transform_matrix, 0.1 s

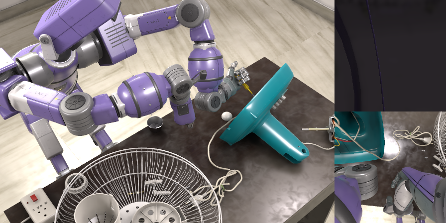R 439 260 88, -61 39 -69, 65 -24 -72, 16, tips 17 25 106, 17 68 107, 6 44 74, -10 40 66. L 458 552 131, 27 87 42, 54 -50 68, 0, tips 54 -100 78, 23 -46 56, 5 -44 52, -13 -42 47. Camera 1203 -369 1143, -55 40 -73, 61 79 -3
right matrix: 0.445 0.652 -0.614 0.439 0.889 -0.240 0.390 0.260 0.107 -0.719 -0.686 0.088; gripper: 0.016; thumb: 0.017 0.025 0.106; index: 0.017 0.068 0.107; middle: 0.006 0.044 0.074; ring: -0.010 0.040 0.066
left matrix: -0.799 0.536 0.272 0.458 -0.040 -0.499 0.866 0.552 0.600 0.681 0.420 0.131; gripper: 0.000; thumb: 0.054 -0.100 0.078; index: 0.023 -0.046 0.056; middle: 0.005 -0.044 0.052; ring: -0.013 -0.042 0.047

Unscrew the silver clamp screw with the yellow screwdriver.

right matrix: 0.445 0.652 -0.614 0.439 0.889 -0.239 0.390 0.260 0.107 -0.720 -0.686 0.088; gripper: 0.015; thumb: 0.017 0.026 0.106; index: 0.018 0.069 0.108
left matrix: -0.808 0.534 0.250 0.457 -0.026 -0.455 0.890 0.554 0.589 0.712 0.381 0.128; thumb: 0.055 -0.100 0.078; index: 0.023 -0.048 0.055; middle: 0.005 -0.048 0.052; ring: -0.013 -0.044 0.046
